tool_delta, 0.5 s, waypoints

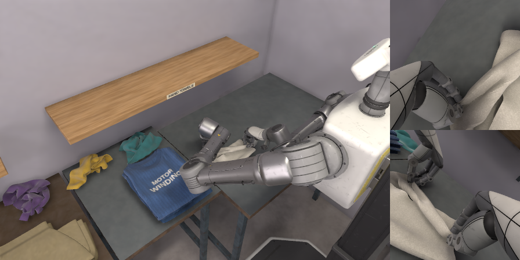R 268 1098 1094, -16 97 17, -65 -24 72, 0, tips 18 44 133, 18 59 134, 7 48 68, -11 47 60. L 75 1122 1078, 1 98 -18, 2 -18 -98, 2, tips 18 -44 131, 24 -62 134, 7 -64 135, -11 -60 132. Base. Camera 1139, 0 67 74, 100 0 0

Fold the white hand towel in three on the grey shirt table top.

R500499501501500500500t502518492i503481492m500500500r500500500 L500506503493500500498t500489496i499509497m500506498r500502500 B500500500
